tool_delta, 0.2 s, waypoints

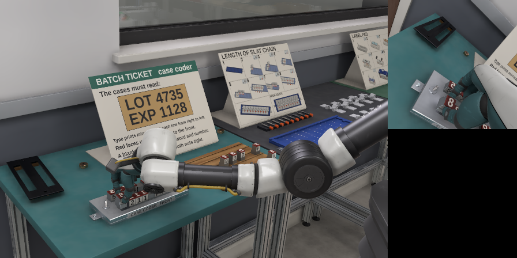R -152 579 943, -9 99 11, -64 -14 75, 5, tips 15 32 124, 15 61 125, 7 45 62, -10 42 56, -22 42 51. Base. Camera 637, 2 38 92, 100 -5 0

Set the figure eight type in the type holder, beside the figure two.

R498500501500500501495t502519494i503482493m500500500r500500500l500500500
